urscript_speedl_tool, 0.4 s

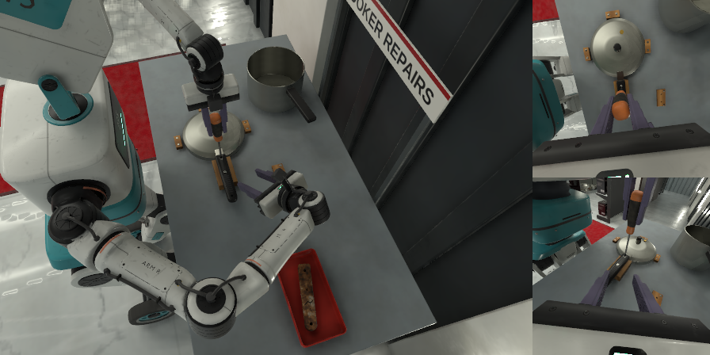R -21 844 491, -55 57 60, 73 0 68, 54. L -118 770 610, 0 100 0, 95 0 33, 29. Base. Camera 971, 2 86 51, 100 -2 0

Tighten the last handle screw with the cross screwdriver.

speedl(in_tool([0.000, 0.000, 0.000, 0.00, 0.00, 0.00]), a=5) # right
rq_move(148) # right
speedl(in_tool([0.001, -0.002, 0.000, 0.01, 0.00, 1.58]), a=5) # left
rq_move(217) # left
set_base([0.000, 0.000, 0.000])
